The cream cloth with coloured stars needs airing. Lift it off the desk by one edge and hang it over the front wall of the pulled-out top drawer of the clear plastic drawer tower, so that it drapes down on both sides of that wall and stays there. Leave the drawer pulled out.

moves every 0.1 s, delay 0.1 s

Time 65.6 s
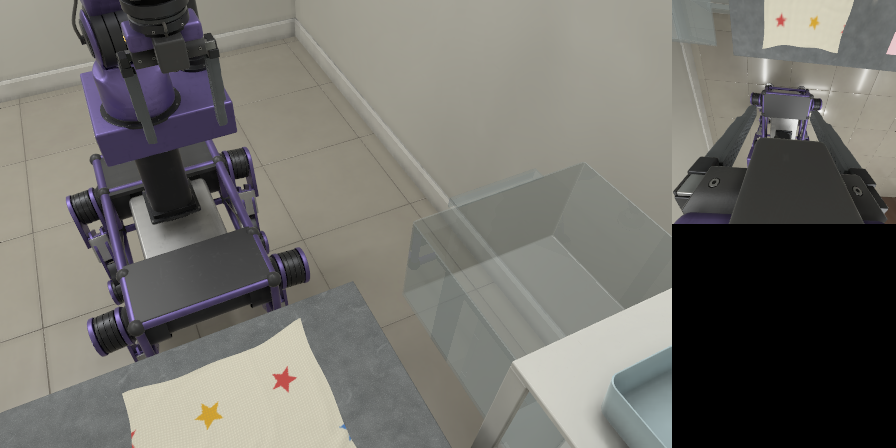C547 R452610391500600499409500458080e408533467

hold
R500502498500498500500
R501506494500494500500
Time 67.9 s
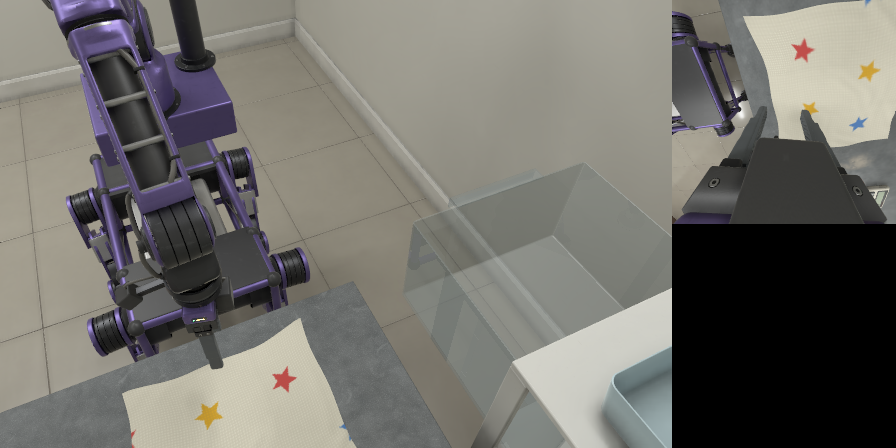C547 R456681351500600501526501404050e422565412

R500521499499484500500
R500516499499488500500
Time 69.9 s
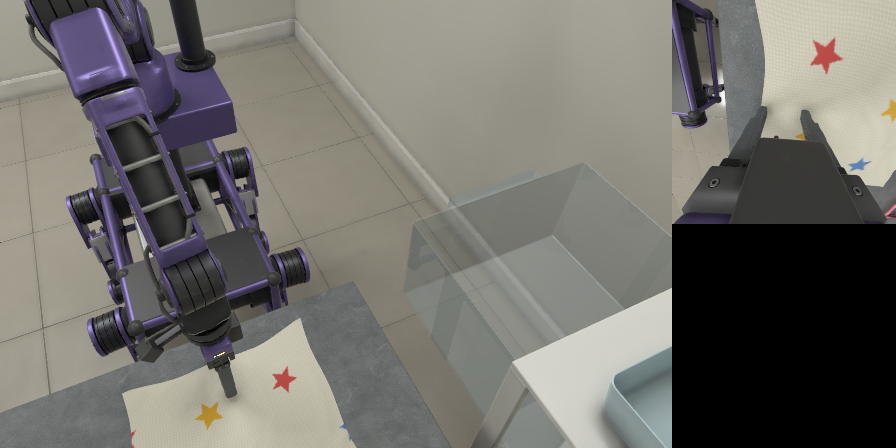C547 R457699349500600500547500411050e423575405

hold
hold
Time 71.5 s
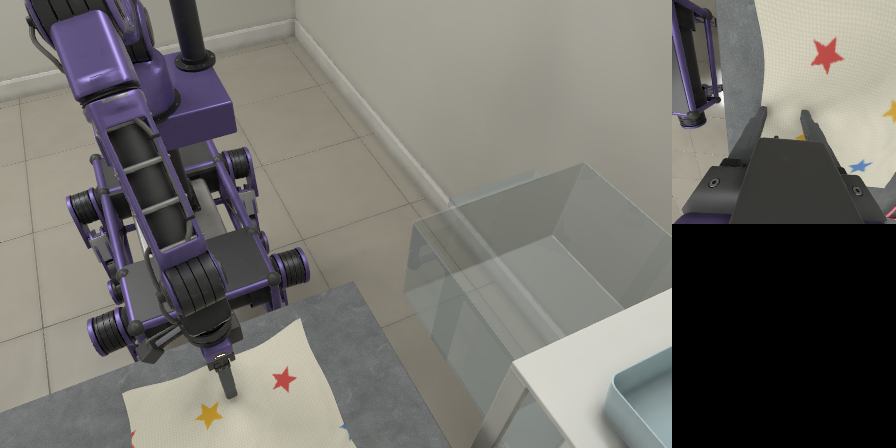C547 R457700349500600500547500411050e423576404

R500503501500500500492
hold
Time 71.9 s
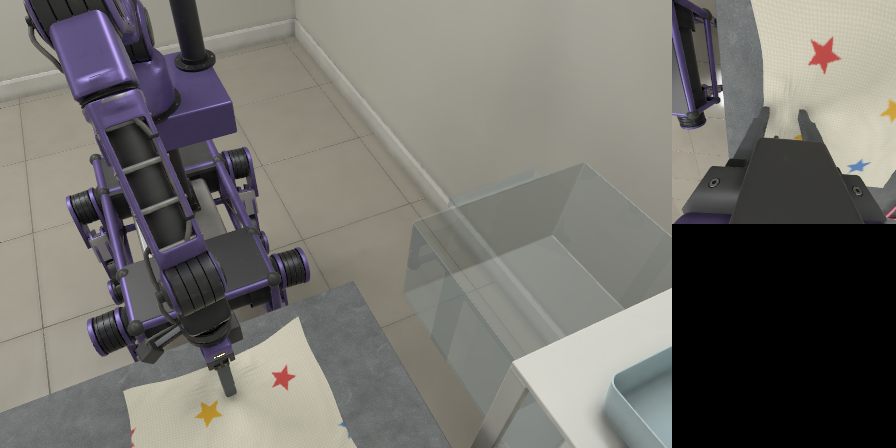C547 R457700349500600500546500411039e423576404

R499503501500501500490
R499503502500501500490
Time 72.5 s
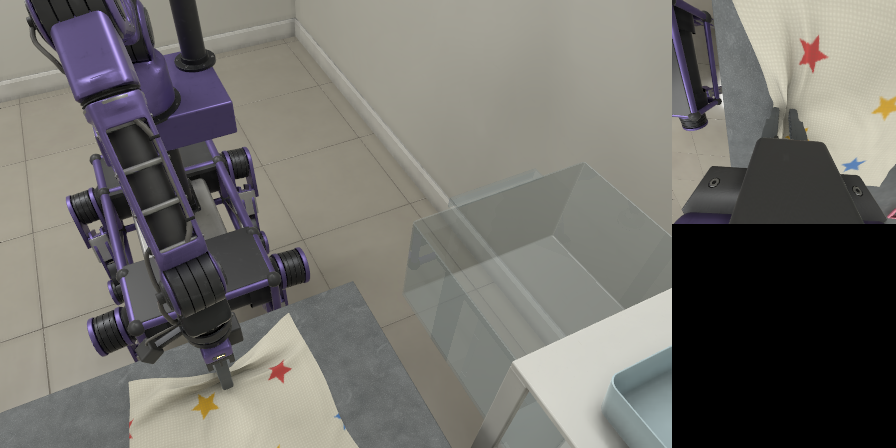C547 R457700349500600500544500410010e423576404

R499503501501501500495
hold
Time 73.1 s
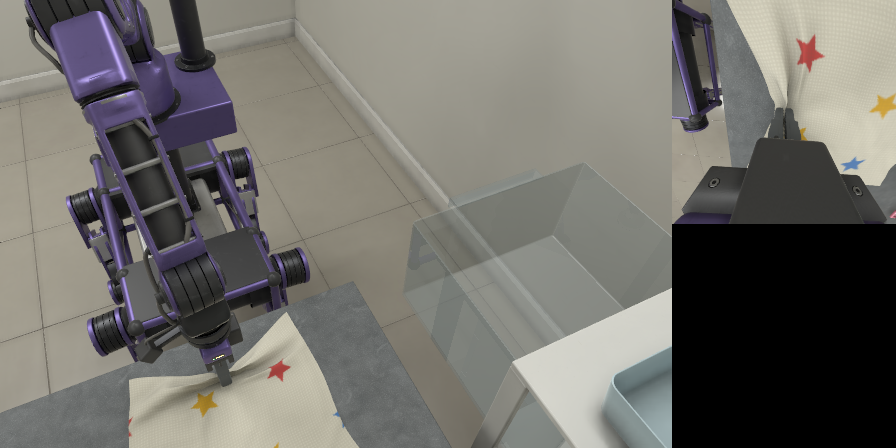C547 R457700349501600500543499410002e423575404

R500494500
R500486501
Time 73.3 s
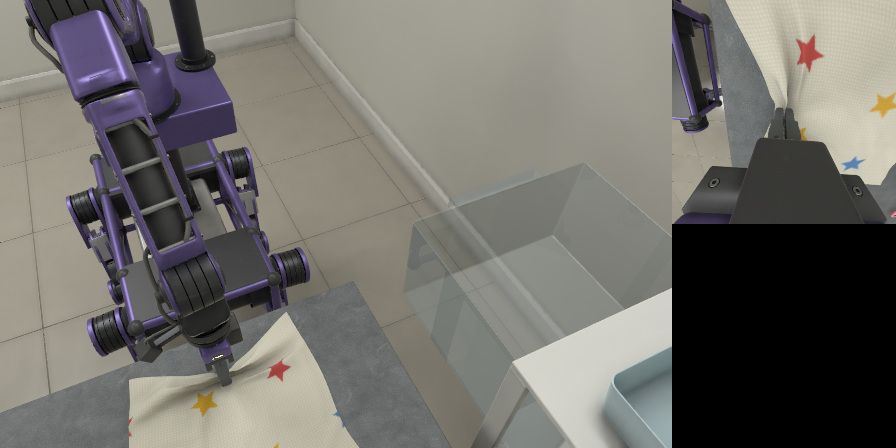C547 R457699349500600500543500410002e423575405

R500472501
R500460500
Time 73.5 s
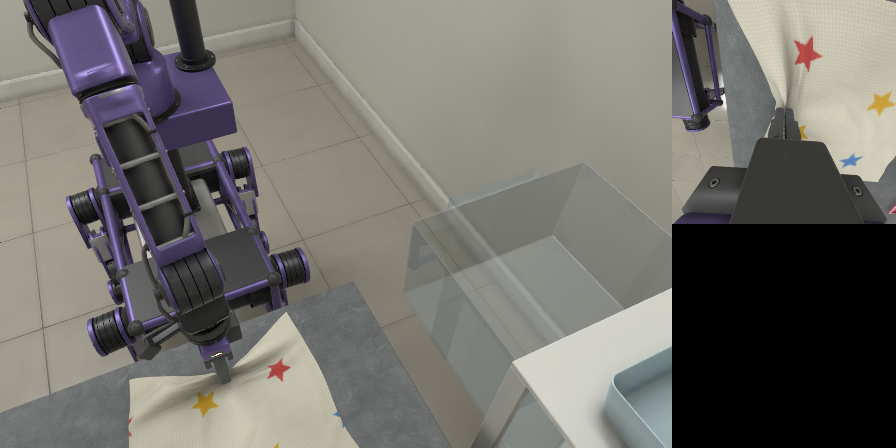C547 R457695350500600500543500410002e422571407

R499452501
R499450502
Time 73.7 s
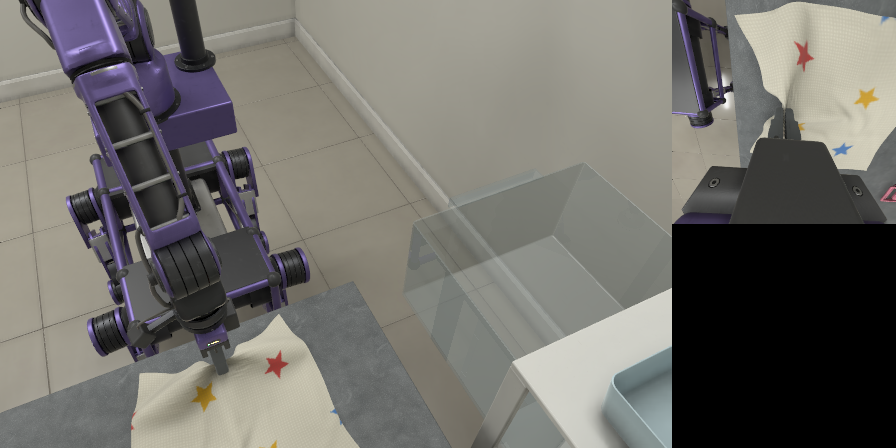C547 R457685350501600500543500410002e420566411

R498449503
R498448504
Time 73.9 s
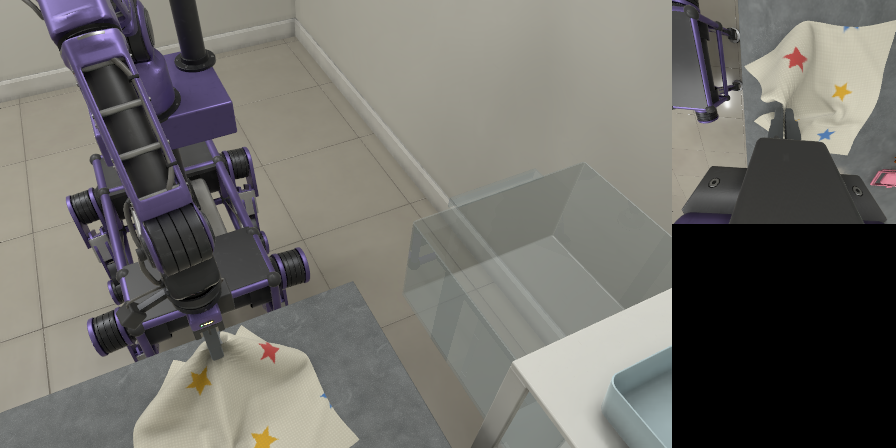C547 R456674350501600500542500409002e419560415

R498448506
R497449507
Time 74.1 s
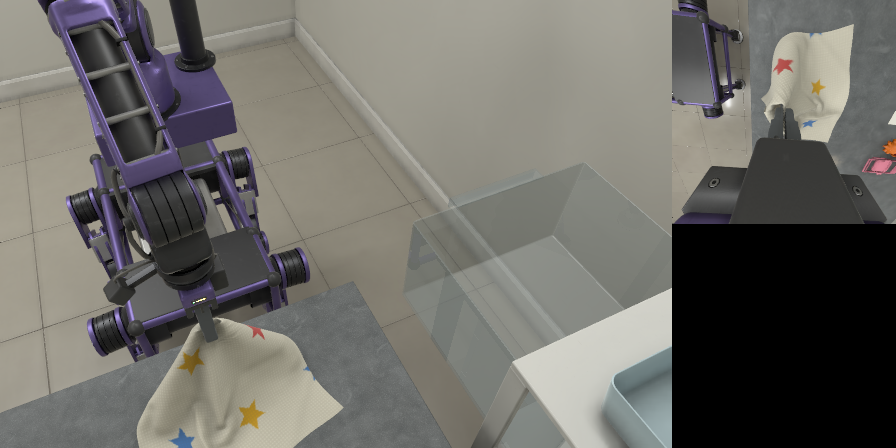C547 R456662351501600500543499410002e417555420

R496450508
R495450509
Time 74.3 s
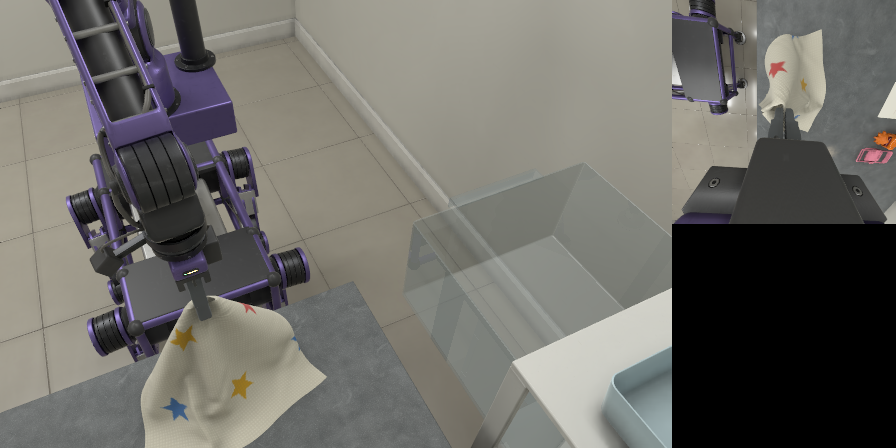C547 R455651353501600500542500409002e415551425

R495453510
R495458509
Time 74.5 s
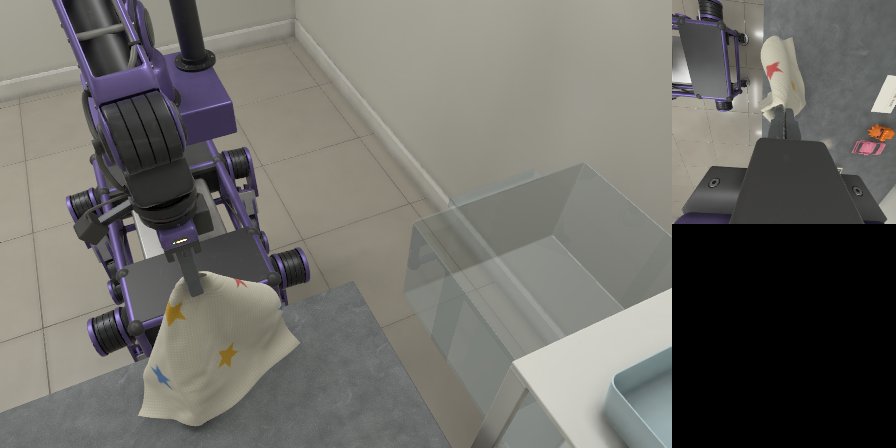C547 R454640355501600500542499409002e413547430

R496469507
R498480505
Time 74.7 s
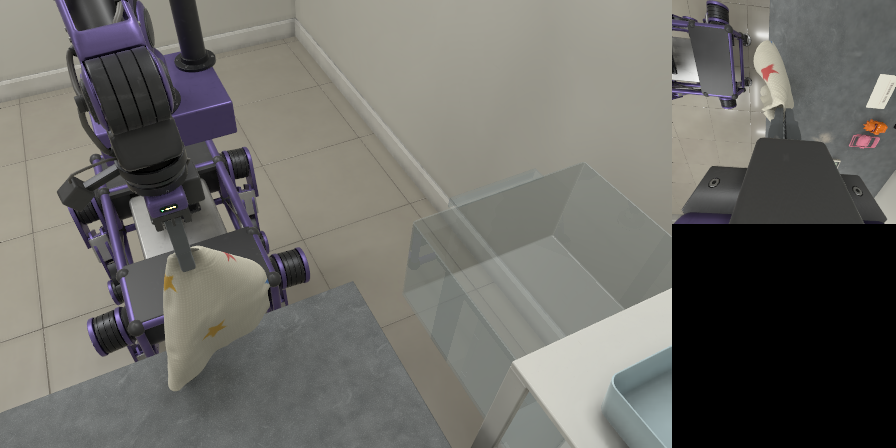C547 R453631357501600500543499410002e413545433

R499491503
hold
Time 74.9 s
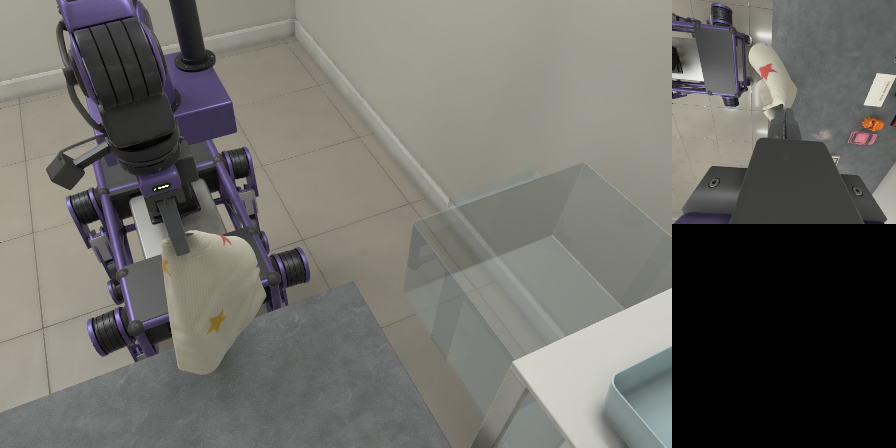C547 R452627358500600500543500409002e412544434

R500500500
hold
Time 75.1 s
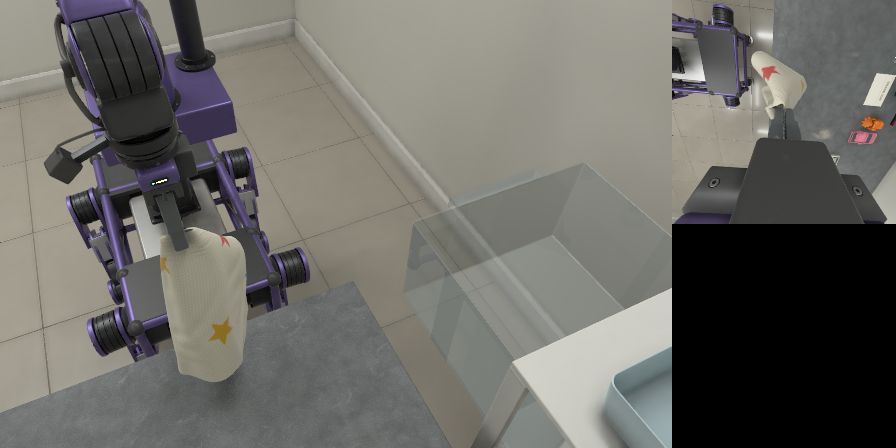C547 R452628358500600500542500409002e412544434

hold
hold
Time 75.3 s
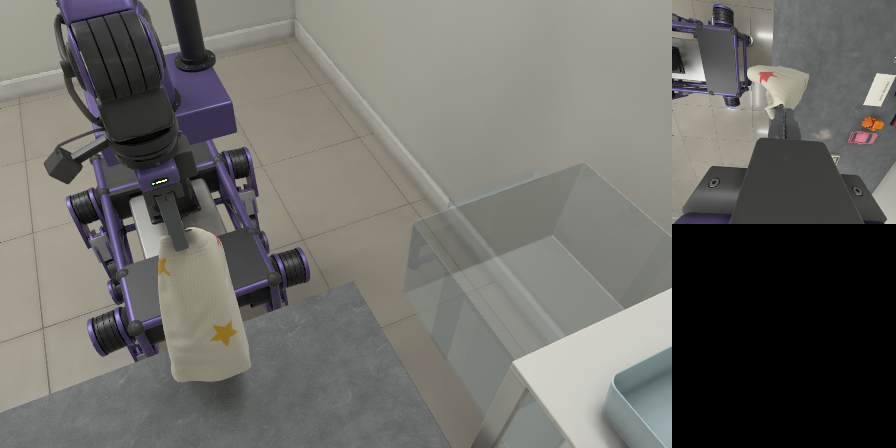C547 R452627358500600500542500409002e412544434

hold
hold
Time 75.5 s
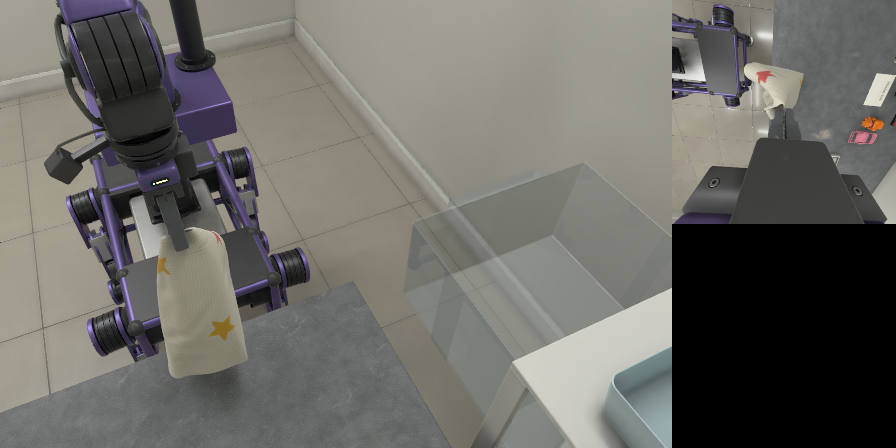C547 R452627358500600500542500409002e412544434

hold
hold
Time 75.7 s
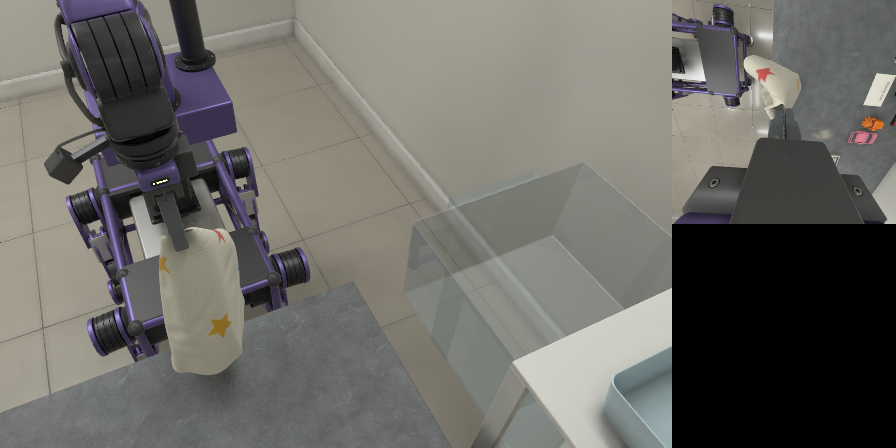C547 R452627358500600500542500409002e412544434

hold
hold
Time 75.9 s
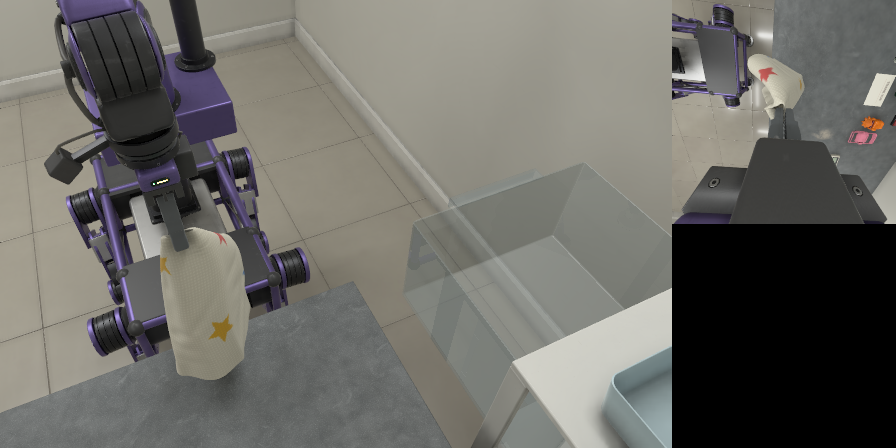C547 R452627358500600500542500409002e412544434

hold
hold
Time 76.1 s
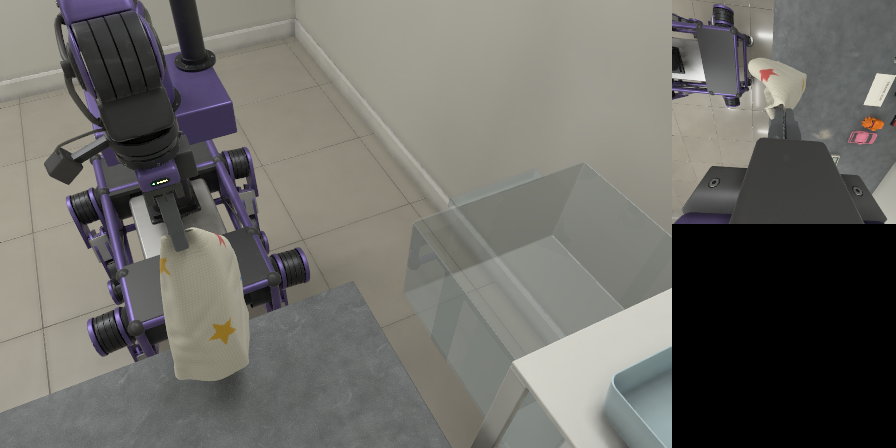C547 R452628358500600500542500409002e412544434

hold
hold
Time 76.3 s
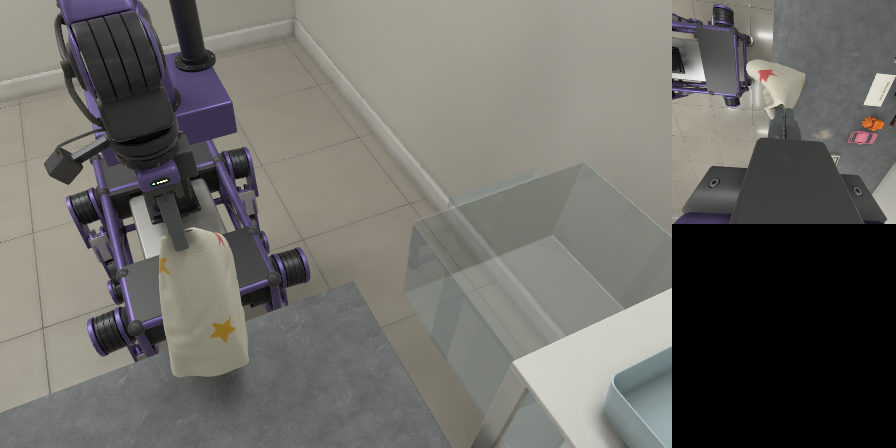C547 R452628358500600500542500409002e412544434

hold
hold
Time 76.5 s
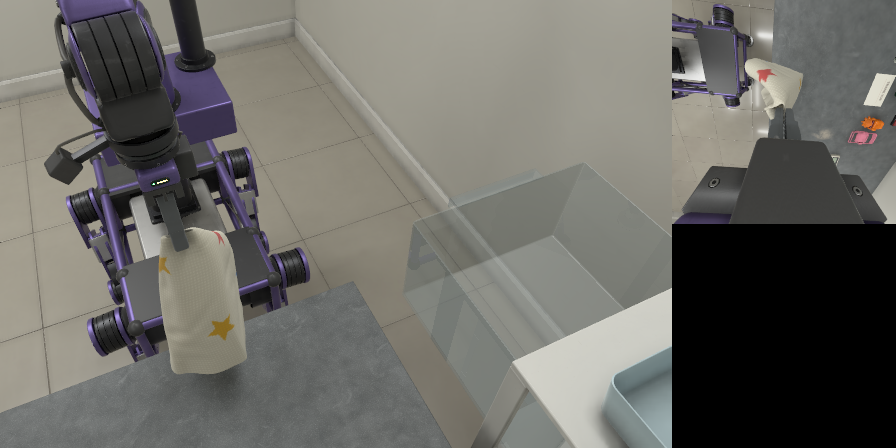C547 R452628358500600500542500409002e412544434

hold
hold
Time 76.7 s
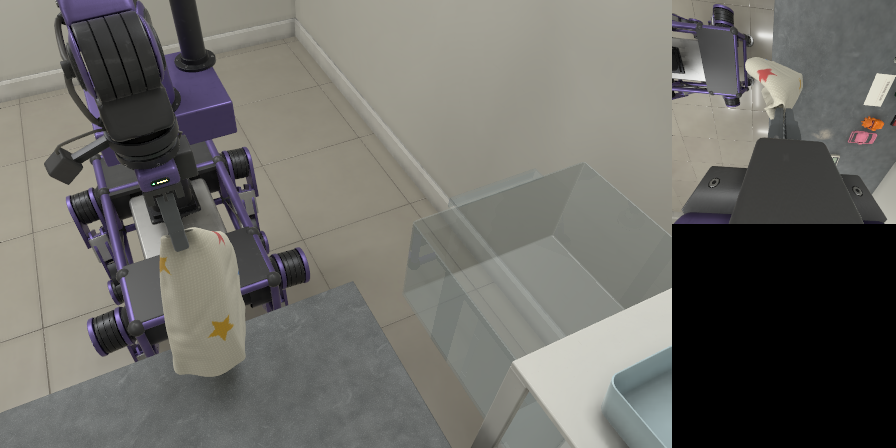C547 R452628358500600500542500409002e412544434

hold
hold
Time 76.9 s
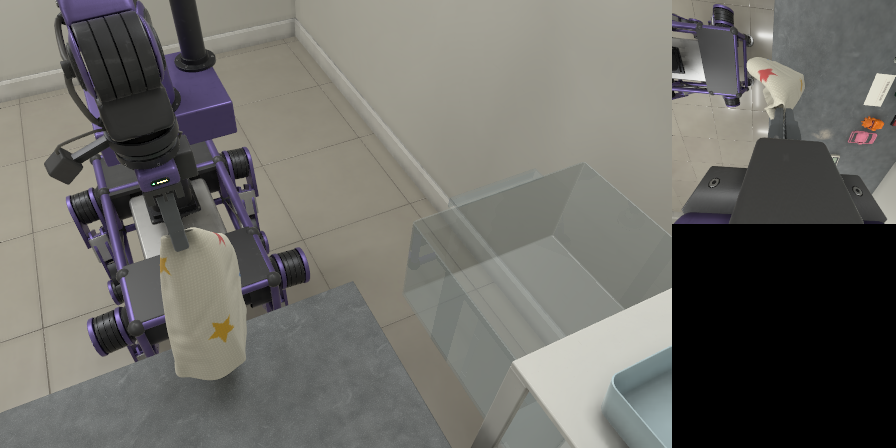C547 R452628358500600500542500409002e412544434

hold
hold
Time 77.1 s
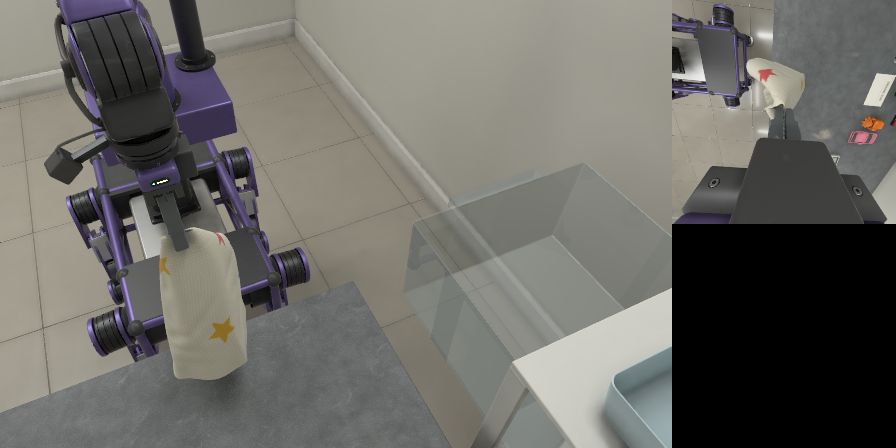C547 R452628358500600500542500409002e412544434

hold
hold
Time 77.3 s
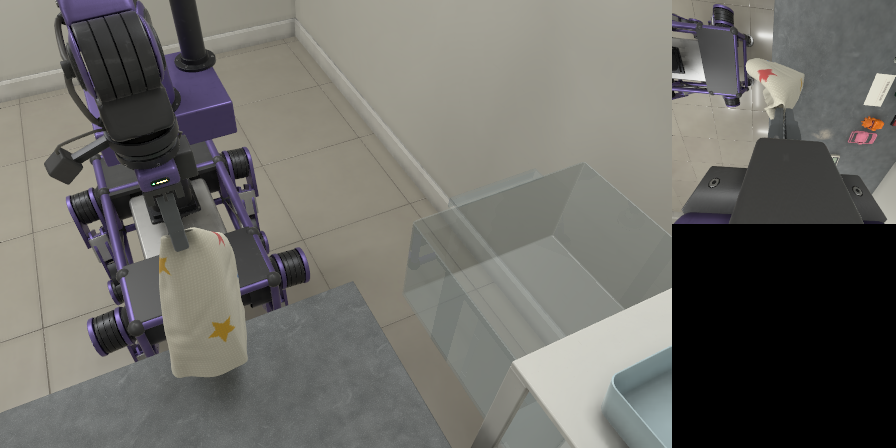C547 R452628358500600500542500409002e412544434

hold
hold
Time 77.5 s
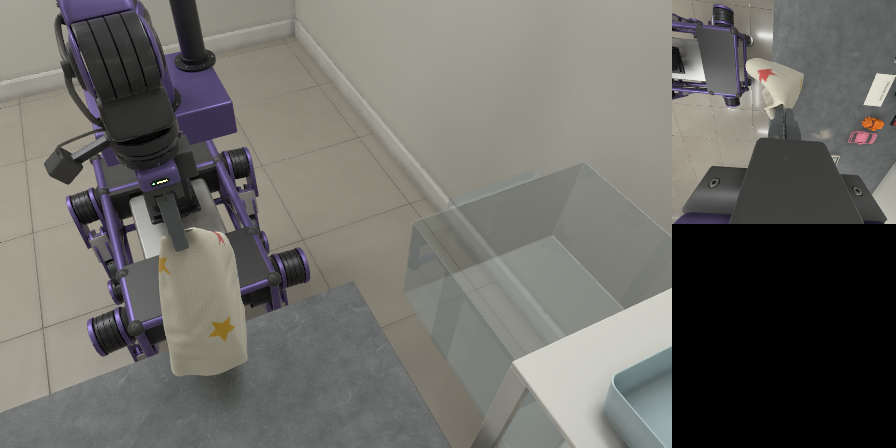C547 R452628358500600500542500409002e412544434

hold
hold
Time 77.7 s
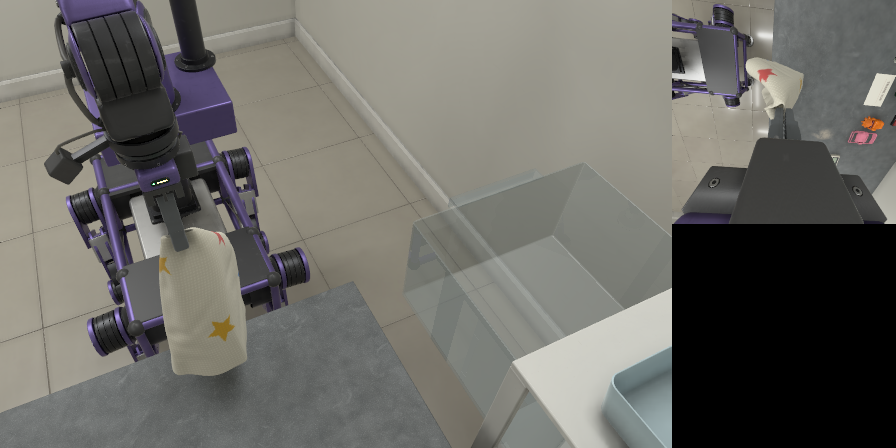C547 R452628358500600500542500409002e412544434

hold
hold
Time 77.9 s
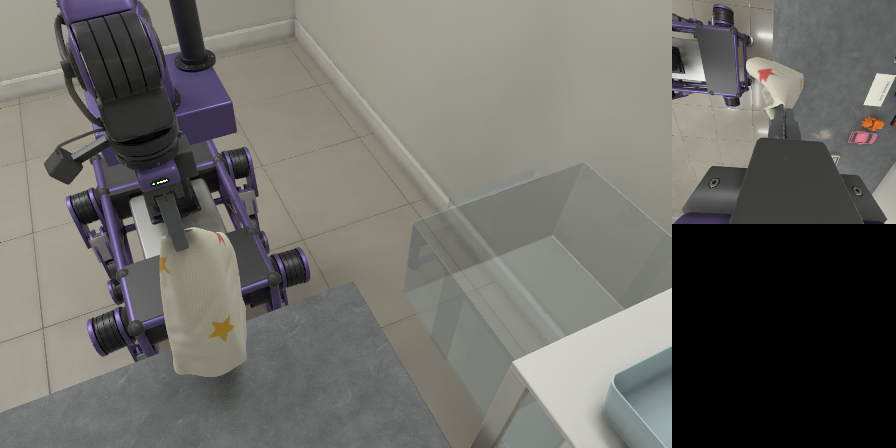C547 R452628358500600500542500409002e412544434

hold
R501500501
R504500505
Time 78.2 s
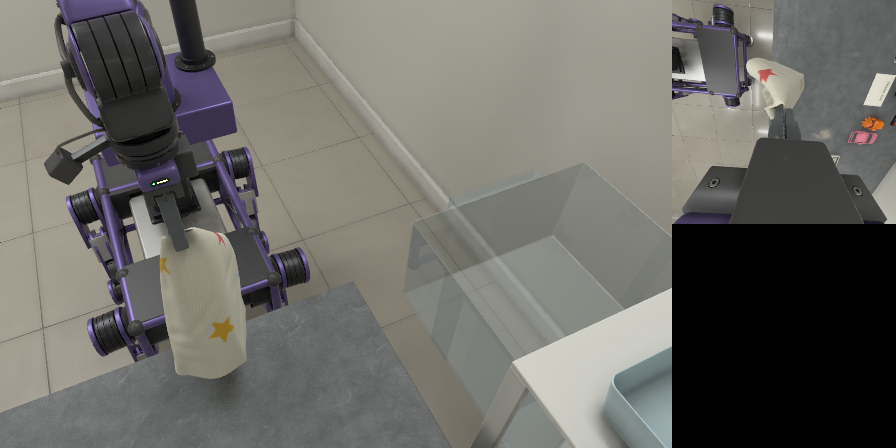C547 R452628358500600500542500409002e412544434

R509500510
R515500518
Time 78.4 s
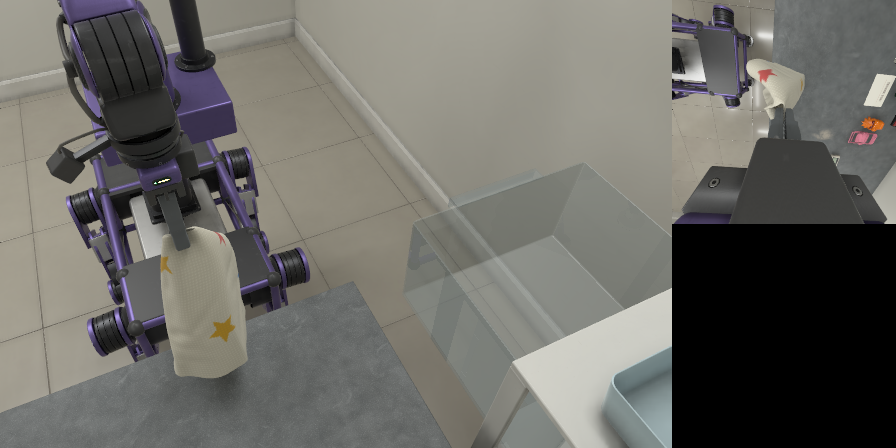C547 R454628360500600500542500409002e413543435

R521500526
R527500533
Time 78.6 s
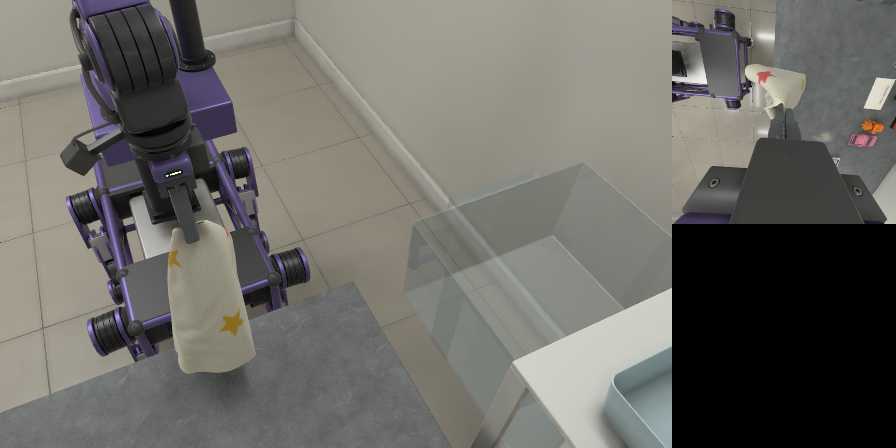C547 R458628364500600500542500409002e414542439

R530500538
R532500540
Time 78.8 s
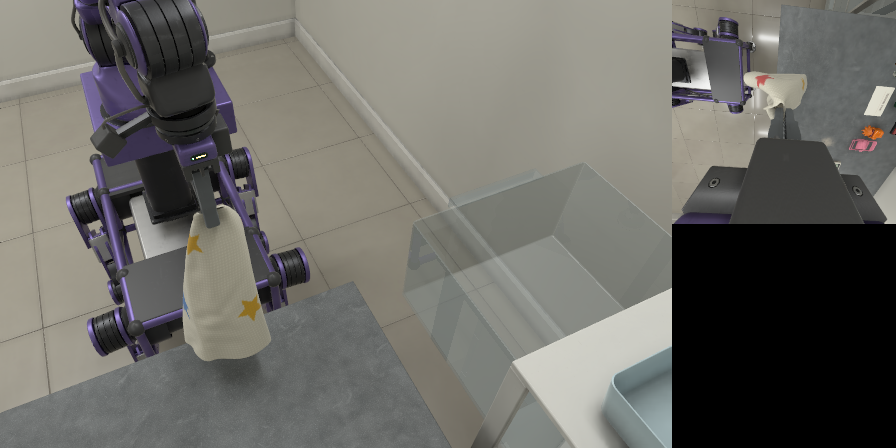C547 R464628372500600500542500409002e415540443

R533500541500500499500
R533500540500501498500
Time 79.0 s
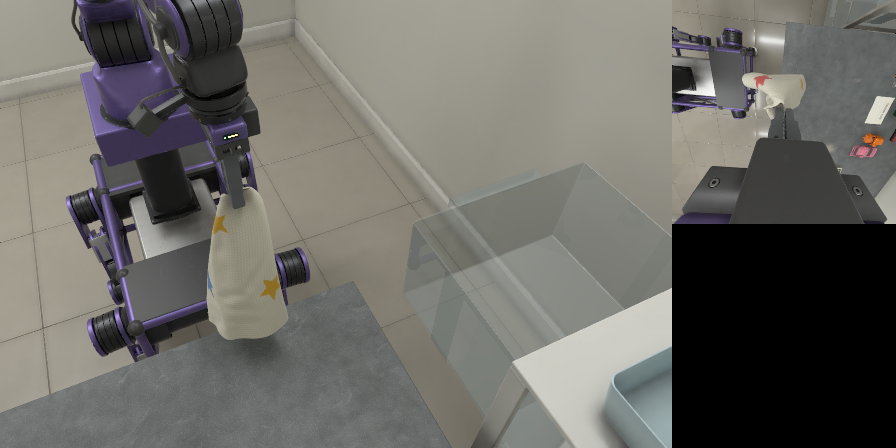C547 R471628381501600500543500409002e416539446

R533500540499501498500
R533500541499500497500
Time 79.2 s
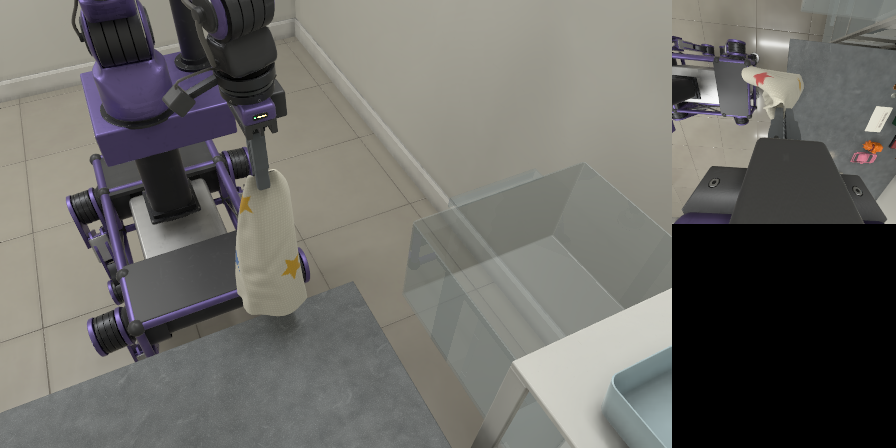C547 R479628390502600499542498409002e418538450

R534500540499500497500
R534501539499500497500
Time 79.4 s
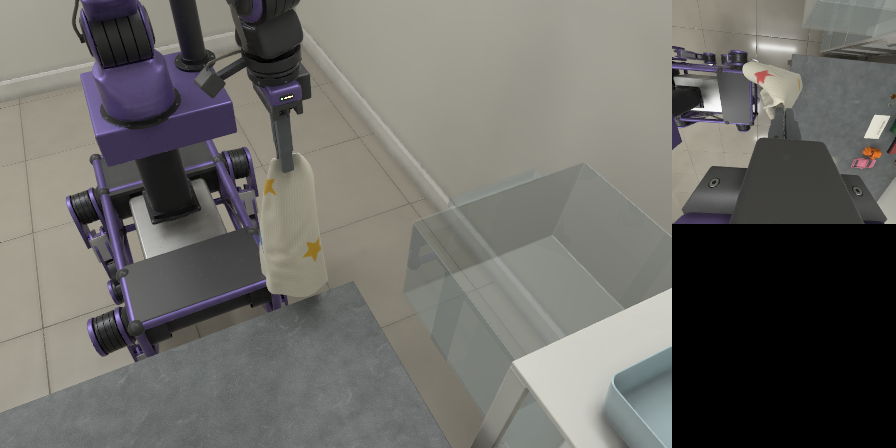C547 R486628399504600498542496409002e419537453

R535502538499500496500
R536502537499500496500
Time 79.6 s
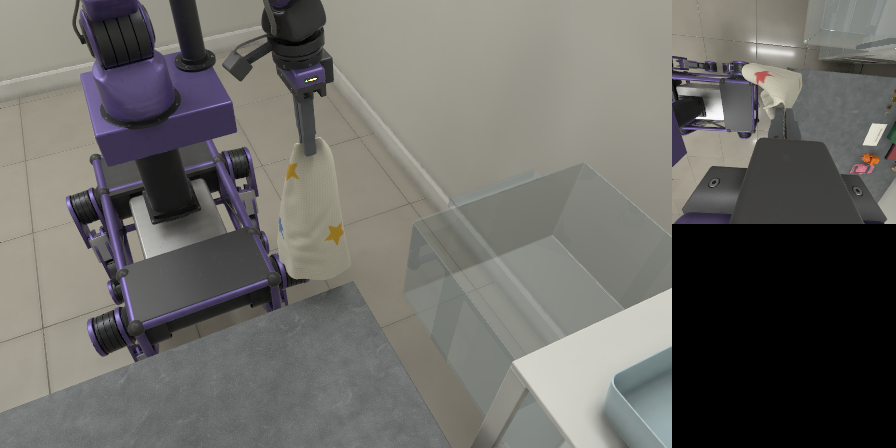C547 R494628407507600497542495409002e420537455

R538503535499500497500
R541505533499500497500
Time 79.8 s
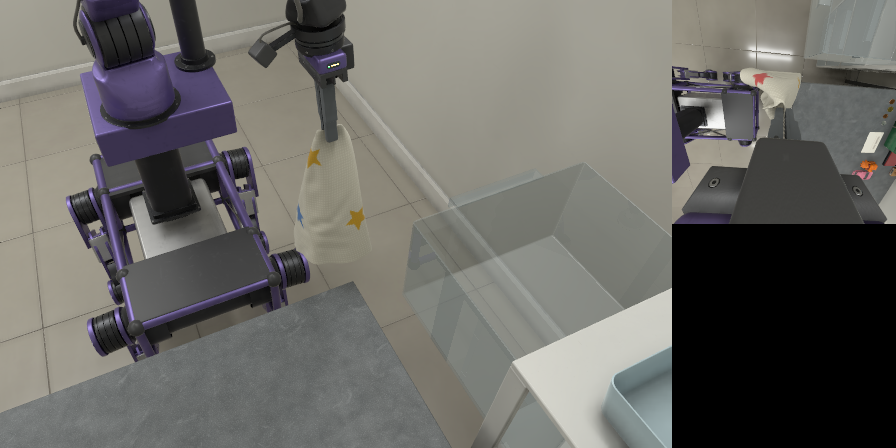C547 R502629415509599496541493409002e423537456

R541507532499500497500
R542508529499500497500
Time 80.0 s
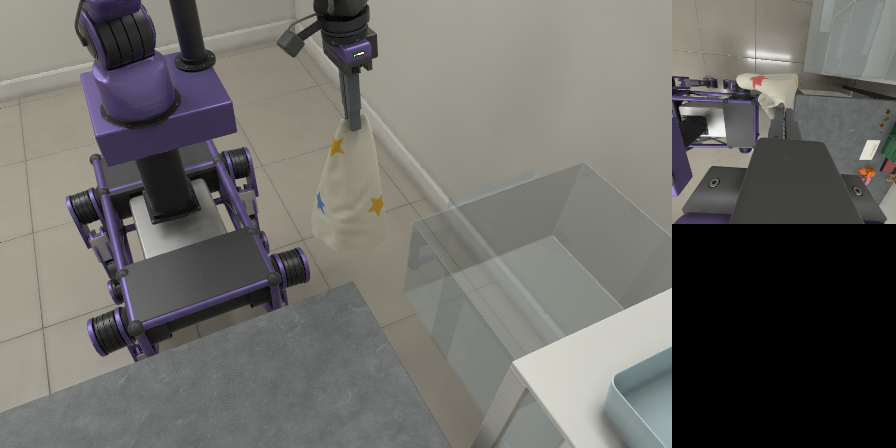C547 R512630422511599495541491409002e428539455

R544509527499500496500
R545510525499500496500
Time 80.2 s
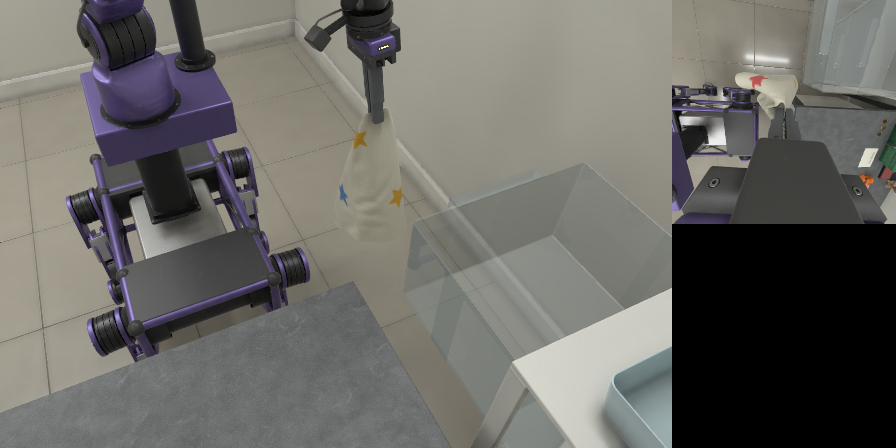C547 R521632429513599494541489409002e433541454

R545511522498500496500
R547511518498501496500
